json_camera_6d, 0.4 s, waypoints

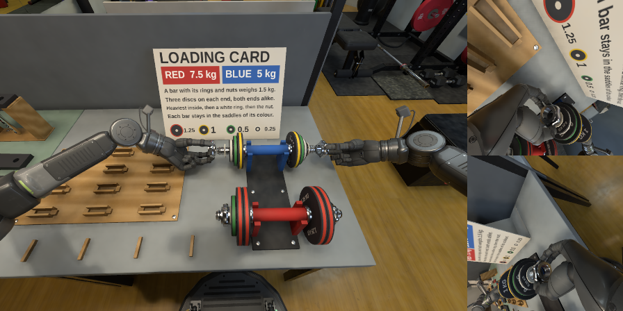R 277 -22 574, -100 2 -2, -2 6 100, 43, tips 16 16 124, 24 74 125, 6 76 125, -10 44 56, -22 42 51. L -74 -15 569, 100 -3 2, 0 -55 -83, 43, tips 15 -17 124, 25 -76 126, 6 -74 125, -10 -43 56, -22 -42 51. Base. Head -2 47. Camera 1325, 0 -62 -79
{"right": {"position": [0.277, -0.022, 0.574], "rotation": [-0.019, -0.998, 0.059, -0.015, 0.059, 0.998], "gripper": 0.043, "thumb": [0.016, 0.016, 0.124], "index": [0.024, 0.074, 0.125], "middle": [0.006, 0.076, 0.125], "ring": [-0.010, 0.044, 0.056], "little": [-0.022, 0.042, 0.051]}, "left": {"position": [-0.074, -0.015, 0.569], "rotation": [-0.034, -0.833, 0.552, 0.003, -0.552, -0.834], "gripper": 0.043, "thumb": [0.015, -0.017, 0.124], "index": [0.025, -0.076, 0.126], "middle": [0.006, -0.074, 0.125], "ring": [-0.010, -0.043, 0.056], "little": [-0.022, -0.042, 0.051]}, "base": [0.000, 0.000, 0.000], "head": [-0.032, 0.819]}

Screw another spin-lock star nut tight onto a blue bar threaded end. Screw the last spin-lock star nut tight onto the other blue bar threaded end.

{"right": {"position": [0.264, -0.024, 0.575], "rotation": [-0.018, -0.997, 0.069, -0.016, 0.069, 0.997], "gripper": 0.028, "thumb": [0.017, 0.040, 0.119], "index": [0.023, 0.062, 0.123], "middle": [0.006, 0.063, 0.122], "ring": [-0.010, 0.044, 0.056], "little": [-0.022, 0.042, 0.050]}, "left": {"position": [-0.063, -0.008, 0.567], "rotation": [-0.025, -0.838, 0.546, 0.003, -0.546, -0.838], "gripper": 0.028, "thumb": [0.017, -0.039, 0.120], "index": [0.022, -0.062, 0.123], "middle": [0.006, -0.063, 0.122], "ring": [-0.011, -0.042, 0.056], "little": [-0.021, -0.041, 0.051]}, "base": [0.000, 0.000, 0.000], "head": [-0.033, 0.819]}
